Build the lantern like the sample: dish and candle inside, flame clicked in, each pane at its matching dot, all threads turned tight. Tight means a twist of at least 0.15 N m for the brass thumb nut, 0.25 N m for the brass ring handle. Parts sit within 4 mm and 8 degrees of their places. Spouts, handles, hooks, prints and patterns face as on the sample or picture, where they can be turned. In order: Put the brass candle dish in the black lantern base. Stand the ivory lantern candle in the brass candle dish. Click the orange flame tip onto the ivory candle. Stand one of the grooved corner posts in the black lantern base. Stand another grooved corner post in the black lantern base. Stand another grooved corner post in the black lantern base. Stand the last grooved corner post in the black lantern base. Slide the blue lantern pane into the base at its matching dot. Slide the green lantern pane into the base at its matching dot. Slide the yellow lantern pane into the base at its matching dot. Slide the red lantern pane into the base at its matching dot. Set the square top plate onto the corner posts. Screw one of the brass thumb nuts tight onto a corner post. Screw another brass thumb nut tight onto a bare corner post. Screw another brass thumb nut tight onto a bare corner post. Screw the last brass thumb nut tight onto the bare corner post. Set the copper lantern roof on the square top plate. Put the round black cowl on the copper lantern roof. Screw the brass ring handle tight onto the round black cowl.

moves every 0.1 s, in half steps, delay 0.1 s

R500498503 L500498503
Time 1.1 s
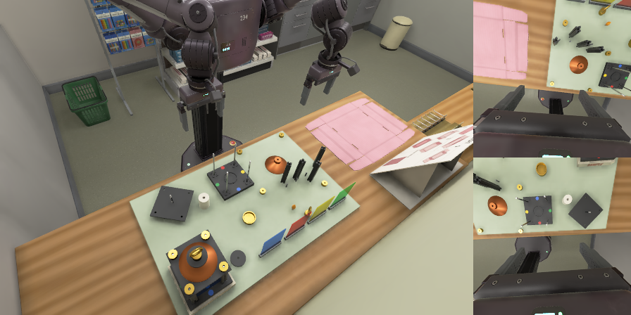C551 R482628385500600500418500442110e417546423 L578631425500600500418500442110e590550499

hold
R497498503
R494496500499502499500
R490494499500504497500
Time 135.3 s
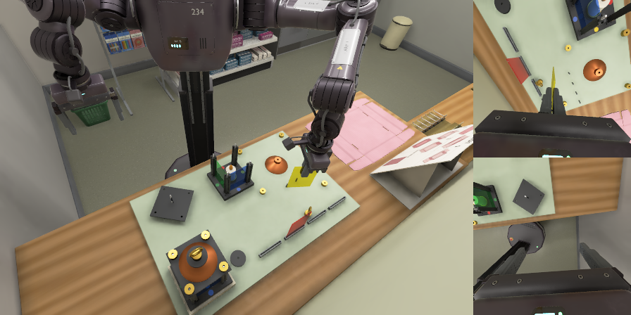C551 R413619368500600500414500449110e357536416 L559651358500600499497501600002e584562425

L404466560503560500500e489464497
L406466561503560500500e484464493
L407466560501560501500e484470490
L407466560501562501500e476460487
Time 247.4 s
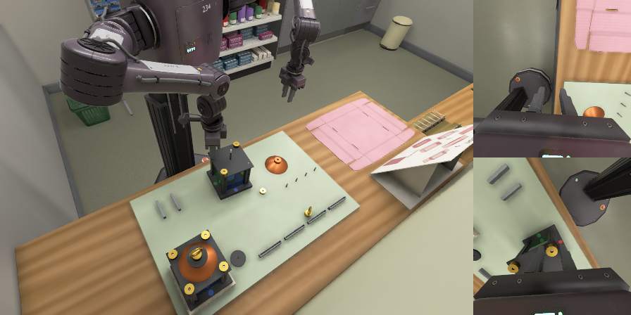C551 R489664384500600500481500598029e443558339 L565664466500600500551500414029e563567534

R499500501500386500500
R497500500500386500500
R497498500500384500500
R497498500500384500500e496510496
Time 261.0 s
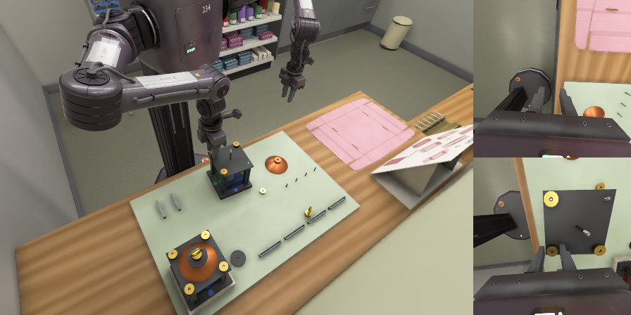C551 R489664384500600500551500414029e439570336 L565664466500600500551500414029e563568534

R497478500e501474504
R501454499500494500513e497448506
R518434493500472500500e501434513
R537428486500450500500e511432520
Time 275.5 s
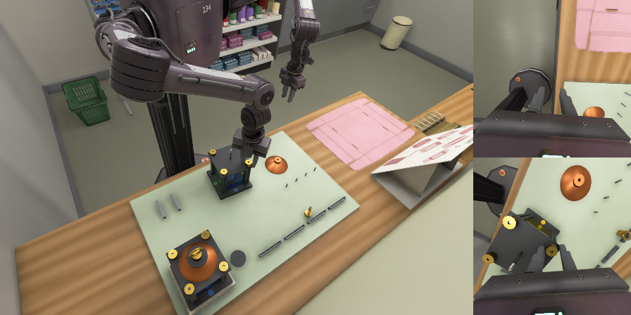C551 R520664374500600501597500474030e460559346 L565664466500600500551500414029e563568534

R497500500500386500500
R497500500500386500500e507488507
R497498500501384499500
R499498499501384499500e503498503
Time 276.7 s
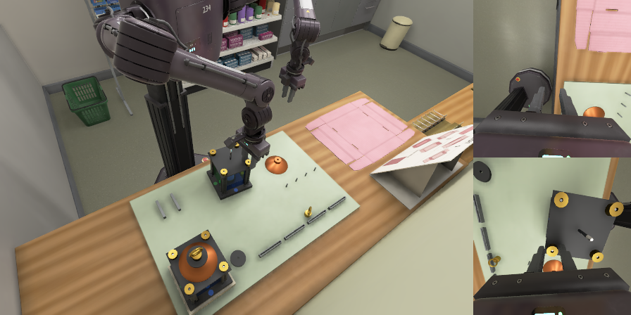C551 R520664374499600499427500568030e463553349 L565664466500600500551500414029e563568534

R497500500500384500500
R497498500500386500500
R497498500500394500487
R497498500500434500500
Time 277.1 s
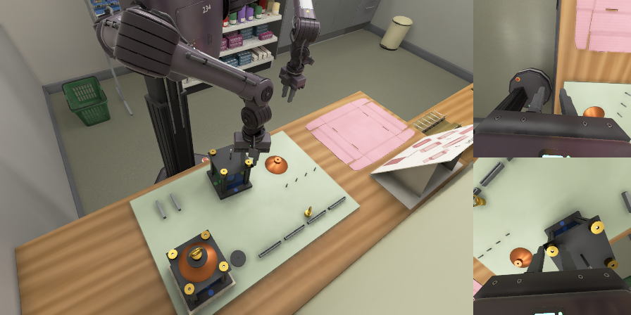C551 R520664374500600499401500486030e464550351 L565664466500600500551500414029e563568534

hold
hold
R499500499501500499500
hold
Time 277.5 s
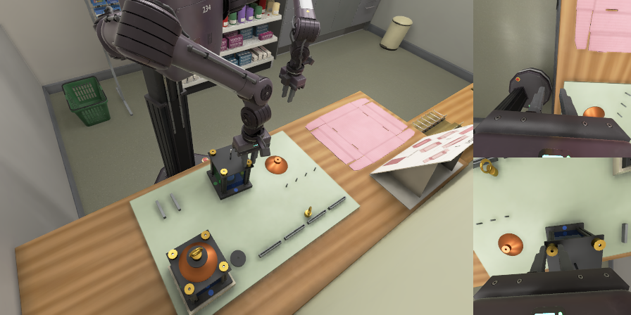C551 R520664374500600499409499458022e465548352 L565664466500600500551500414029e563568534

hold
hold
R499500499500550500500
R499500499500598500500
R499500499500614500500
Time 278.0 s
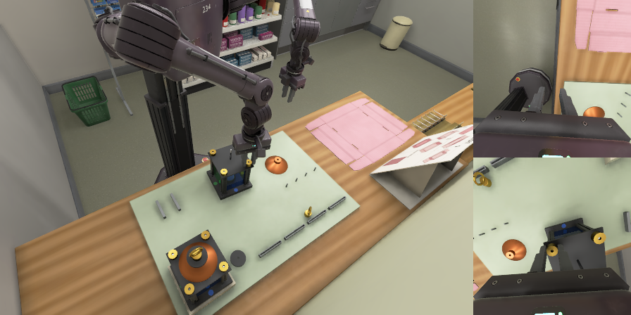C551 R520664374499600499401499483022e464549351 L565664466500600500551500414029e563568534

R499500499500616500500
R499500499500616500500
R497498500500616500500e493524487
R497498500500614500500
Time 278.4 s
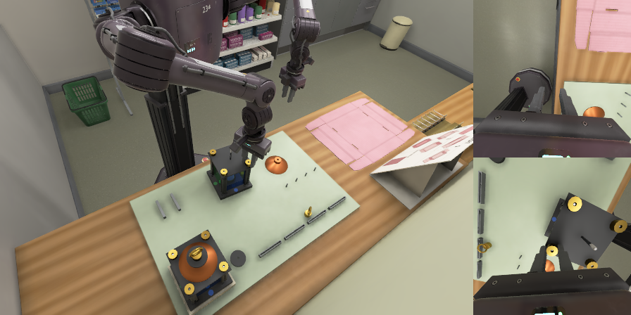C551 R520664374499600500425499566022e462556347 L565664466500600500551500414029e563568534

R497498500500614500500
R497498500500616500500
R497498500500616500500
R497498500500614500500e496522493
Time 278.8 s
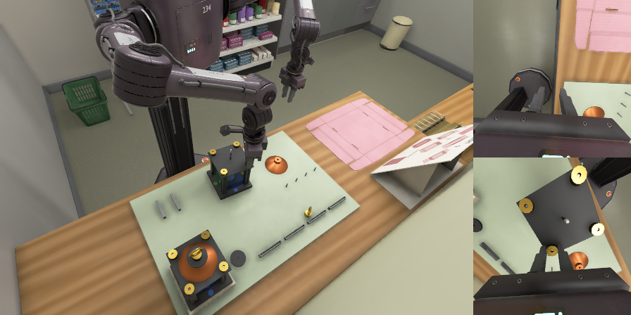C551 R520664374499600501504499600022e460562345 L565664466500600500551500414029e563568534

R497498500500614500500
R497498500500614500500e494516494
R497498500500614500500e500502500
R497498500500614500500
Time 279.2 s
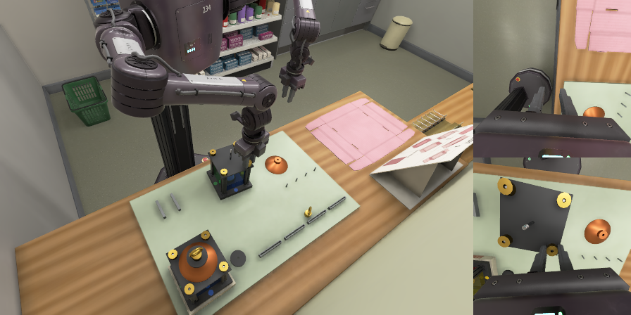C551 R520664374500600501579499561022e459567343 L565664466500600500551500414029e563568534

R497498500500614500500e500502500
R497498500500614500500e507498504
R497498500500616500500e506504503
R497498500500616500500e507500504
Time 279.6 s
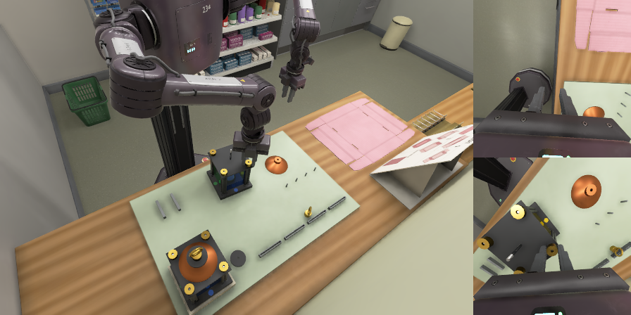C551 R520664374501600501597499477022e458567343 L565664466500600500551500414029e563568534

R497498500500616500500
R497498500500614500500e507502504
R497498500500614500500e509496506
R497498500500616500500e507498504
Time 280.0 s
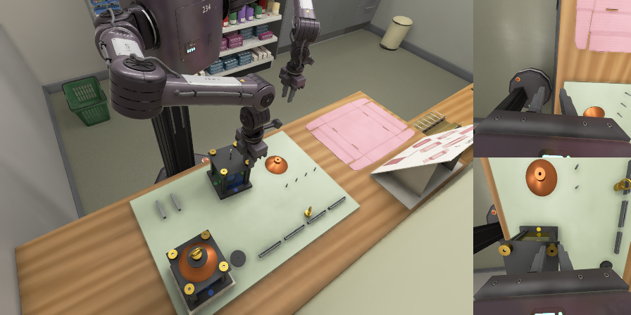C551 R520664374501600500544499410022e458568342 L565664466500600500551500414029e563568534

R497498500500616500500e506498503
R499498499500614500500
R499498499500606500510e501516499
R499498499500566500508
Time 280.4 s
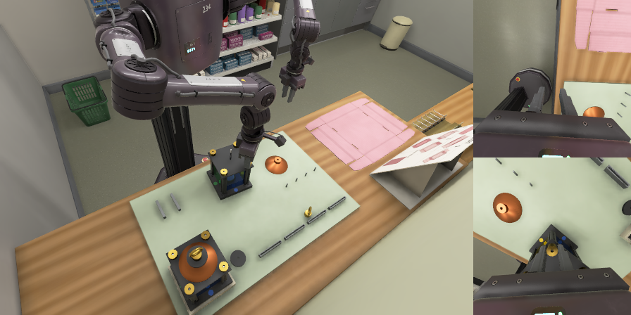C551 R520664374501600499459499409022e458568343 L565664466500600500551500414029e563568534

hold
R499498499500504500500
hold
hold
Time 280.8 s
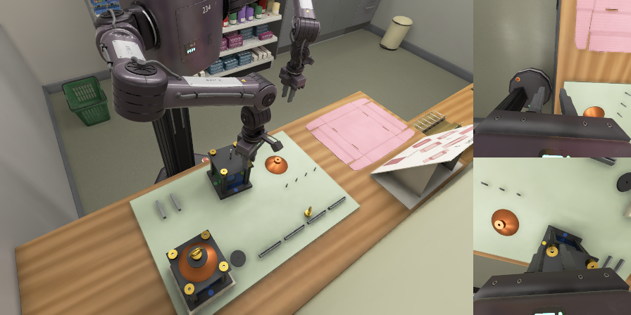C551 R520664374500600499442499419030e458569342 L565664466500600500551500414029e563568534

R496498501500490500500
R496498501500450500500
R496500499500408500500e504482504
R496500499500388500500
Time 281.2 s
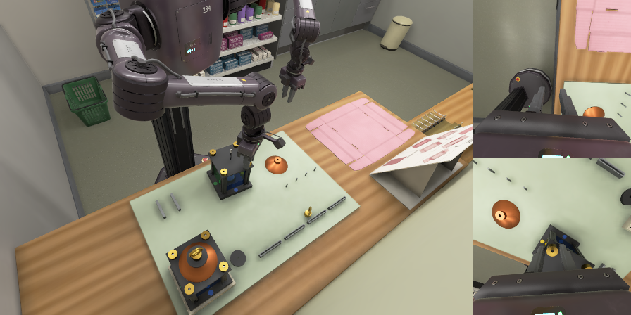C551 R520664374500600499465499406030e458569343 L565664466500600500551500414029e563568534

R497498500500384500500
R499498501500386500500e507476507
R497500500500386500500
R497498500500384500500e507472510
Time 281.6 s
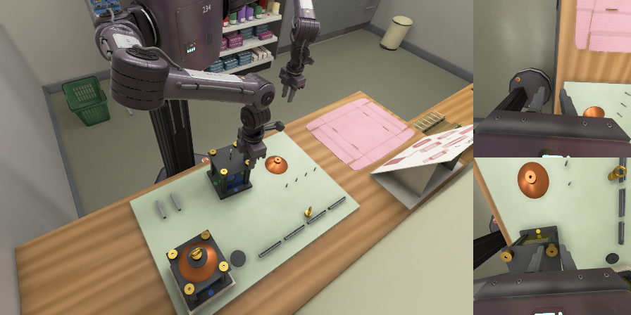C551 R520664374501600500550499414030e459564344 L565664466500600500551500414029e563568534

R497498500500386500500
R497498500500386500500
R497500500500384500500e511474514
R497498500500384500500
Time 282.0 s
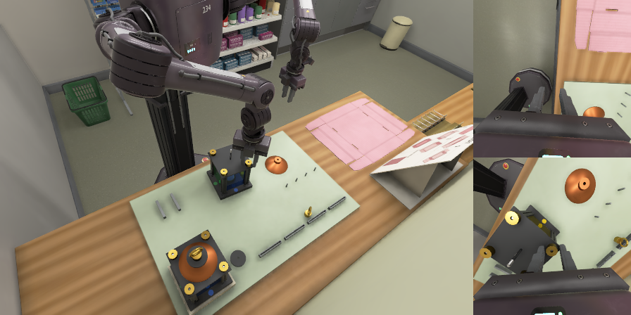C551 R520664374500600501599500485030e461558346 L565664466500600500551500414029e563568534

R497498500500386500500
R497498500500386500500e507492507
R497498500500386500500e503510497
R496500499500386500500
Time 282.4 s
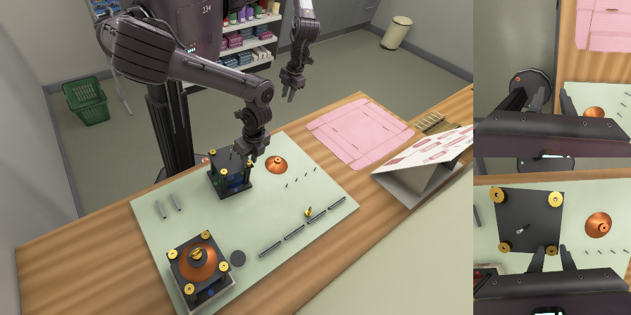C551 R520664374499600500574500567030e462553348 L565664466500600500551500414029e563568534

R497500500501386499500e507502504
R499498501500384500500
R496498501500386500500e504504501
R496498501500386500500
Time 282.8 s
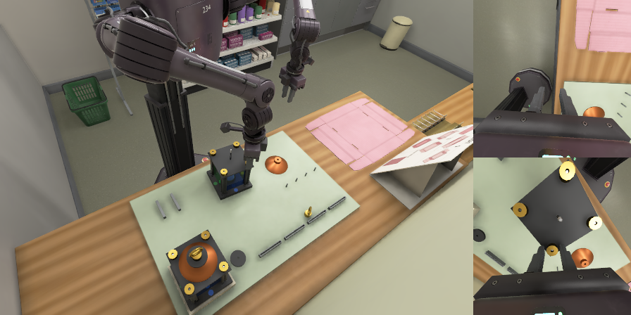C551 R520664374499600500495500600030e463553349 L565664466500600500551500414029e563568534

R496500499500386500500e503504500
R497498497500384500500e501506499
R496500499500384500500e504504501
R497500500500386500500e503504500
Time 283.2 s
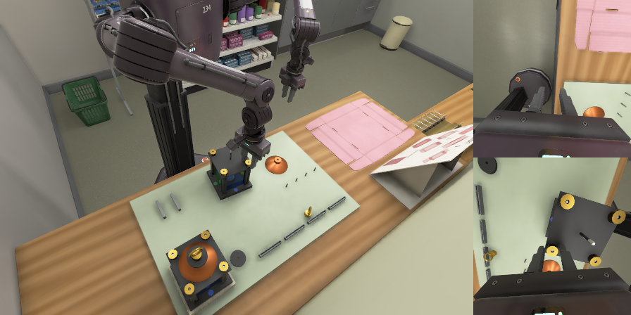C551 R520664374499600499420500560030e463553349 L565664466500600500551500414029e563568534

R497498500500386500500
R497498500500384500500
R497498500500392500482
R496500501501434501500
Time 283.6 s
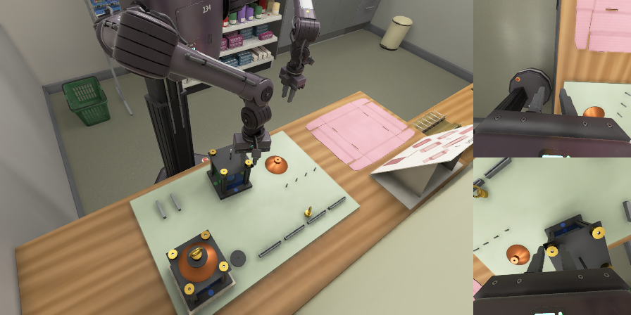C551 R520664374500600499403500476030e464551350 L565664466500600500551500414029e563568534

hold
R497500500500498500500
R497498500
hold
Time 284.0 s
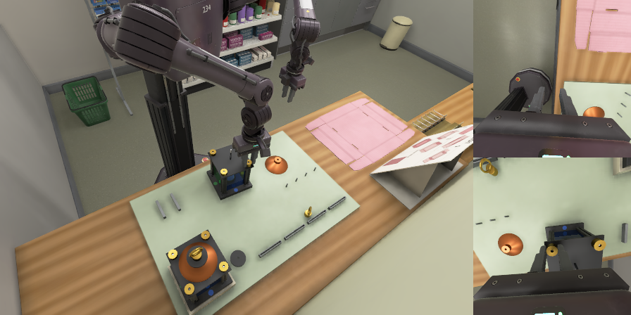C551 R520664374500600499409499458022e464549351 L565664466500600500551500414029e563568534

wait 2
R497498500500546500500
R497498500500592500500
R497498500500606500500
R497498500499606499500
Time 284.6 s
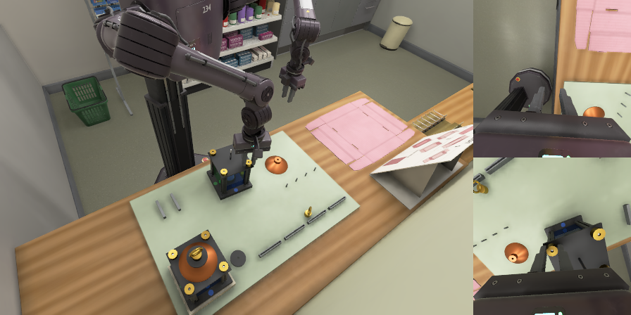C551 R520664374499600499400499492022e463552349 L565664466500600500551500414029e563568534

R497498500499606499500
R497498500500608500500
R497498500500608500500
R497498500499606499500
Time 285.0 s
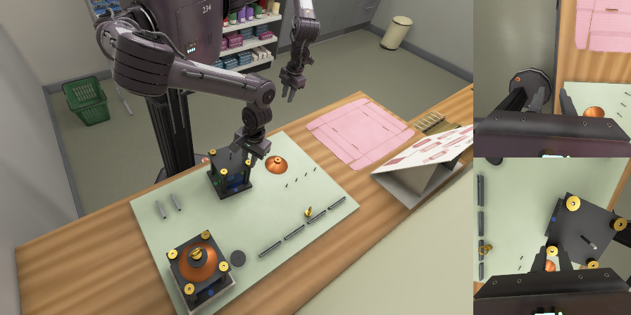C551 R520664374499600500426499568022e461559346 L565664466500600500551500414029e563568534

R497498500500606500500e497518494
R497498500500608500500
R497498500500608500500
R497498500500606500500
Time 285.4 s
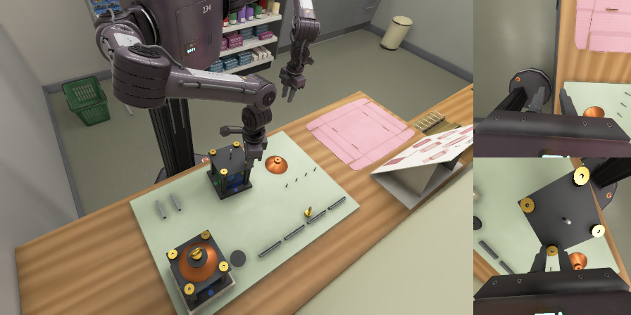C551 R520664374499600501500499600022e460564344 L565664466500600500551500414029e563568534

R497498500500606500500e501518499
R497498500500608500500e501500501
R497498500500608500500
R497498500500606500500e504504501
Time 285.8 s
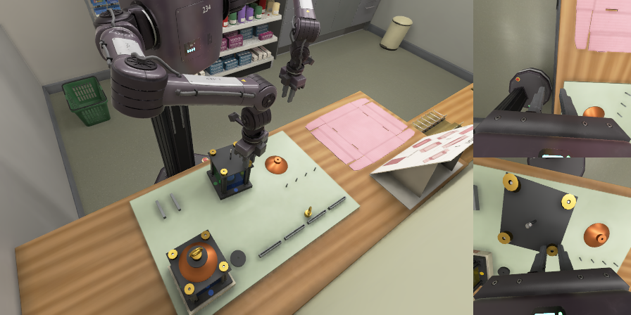C551 R520664374500600501574499568022e458567343 L565664466500600500551500414029e563568534

R497498500500606500500e507494504
R497498500500606500500
R497498500500608500500e501498501
R497498500500608500500
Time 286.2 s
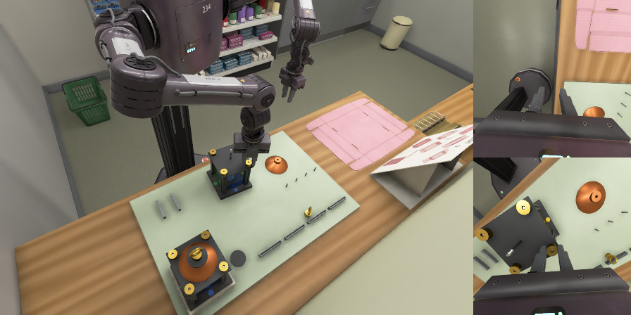C551 R520664374501600501600499492022e458568342 L565664466500600500551500414029e563568534

R497498500500608500500e506502503
R497498500500604500500e506494503
R497498500500582500500
R497498500500558500500
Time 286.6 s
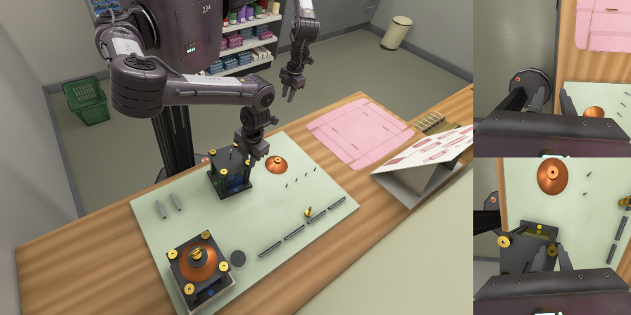C551 R520664374501600500562499422022e458567343 L565664466500600500551500414029e563568534

R497498500500532500500
R497498500500500500500
hold
hold
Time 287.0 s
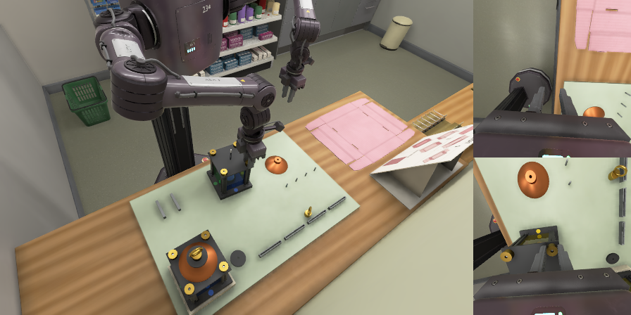C551 R520664374501600500542499409022e458568342 L565664466500600500551500414029e563568534

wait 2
R497498500500500500500
R497498500500516500500e506498503
R497498500500532500500e509488506
R497498500500528500500
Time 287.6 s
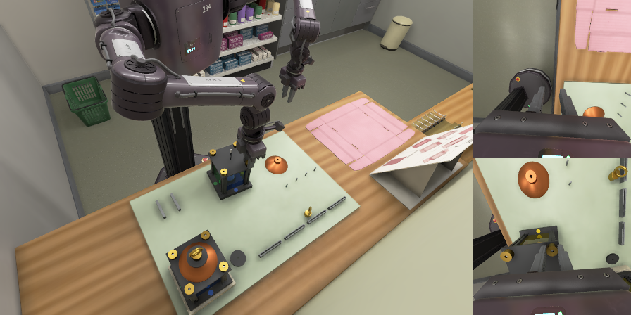C551 R520664374501600500538499408022e458568342 L565664466500600500551500414029e563567534

hold
hold
R497498500500504500510
R497498500500504500508
hold
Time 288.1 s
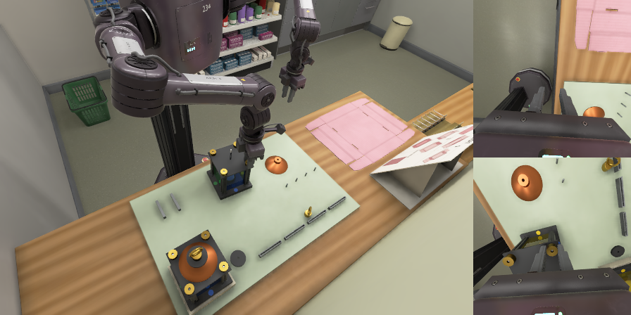C551 R520664374501600499528499404022e459567343 L565664466500600500551500414029e563567534

hold
hold
hold
hold
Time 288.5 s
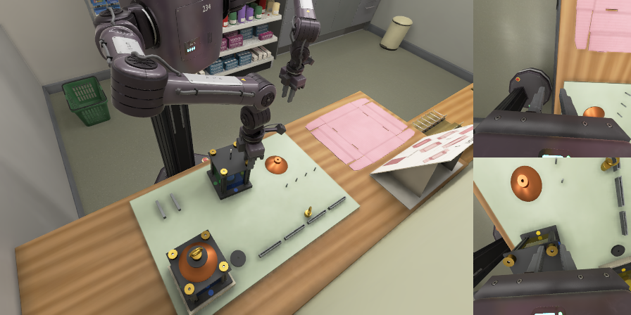C551 R520664374501600499527499404030e458567343 L565664466500600500551500414029e563567534

hold
R500480503500496500500e500482503
R507462510500488500524
R534472531500462500500
R563498551500432500500
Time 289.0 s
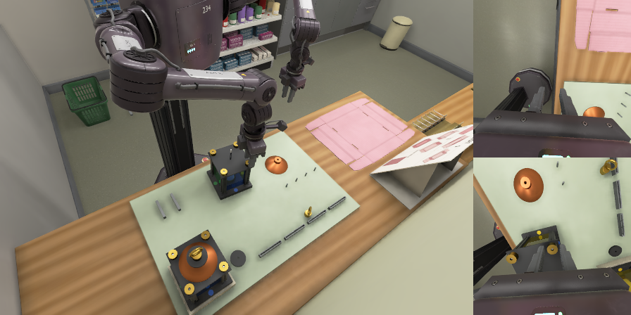C551 R521660375501600500531499405030e459564344 L565664466500600500551500414029e563568534

R578528563500416500500
R582548567500412500500e595516572
R581556566500412500500e595516588
R578558563500414500500
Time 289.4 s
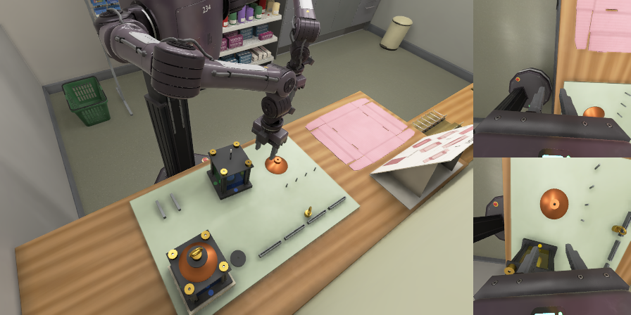C551 R537665388500600500579500439054e477565356 L565664466500600500551500414029e563568534

R561560552499430499500
R543560537500450497500
R520548517500474497500
R503530503501492499500
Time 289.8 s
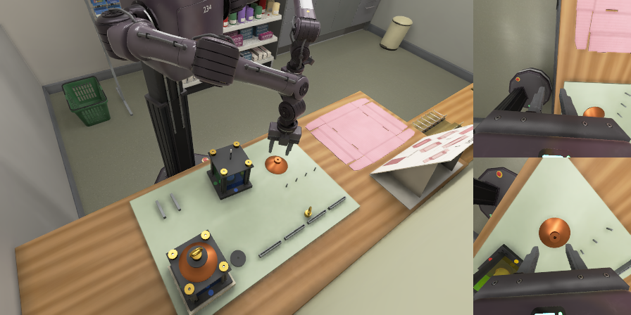C551 R552679400499600500599501488054e492571374 L565664466500600500551500414029e563568534

R497514497
hold
hold
hold
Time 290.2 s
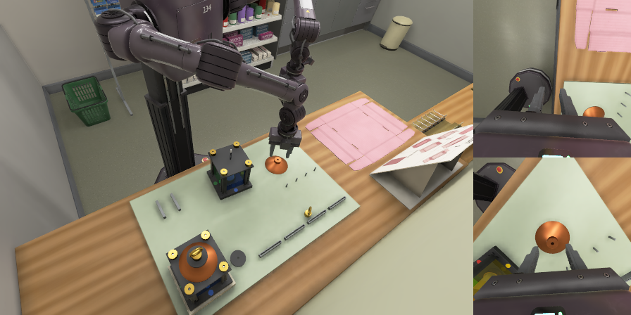C551 R553683400500600501600500492054e493574375 L565664465500600500551500414029e563568534

R497510500499502499500
R499524499499504499500
R499532499e504540507
R497532500
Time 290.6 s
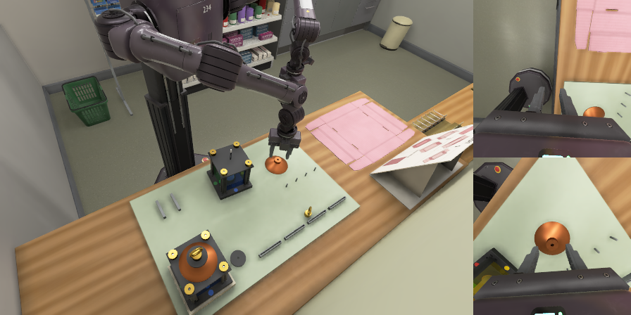C551 R553686400500600500599500490054e494576376 L565664466500600500551500414029e563568534

R494524500
R497514500e501518507
R497506500e501516504
hold
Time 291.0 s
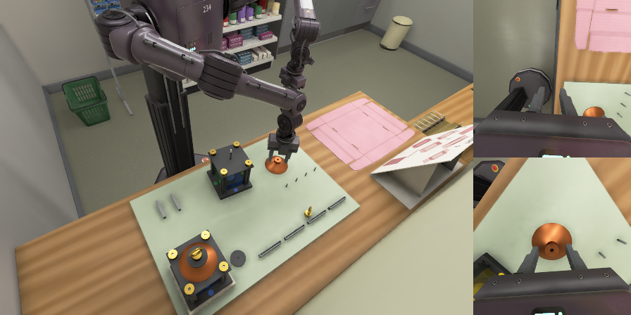C551 R553691400500600500599500490054e494582376 L565664466500600500551500414029e563567534

hold
R497498500500500500467
hold
hold
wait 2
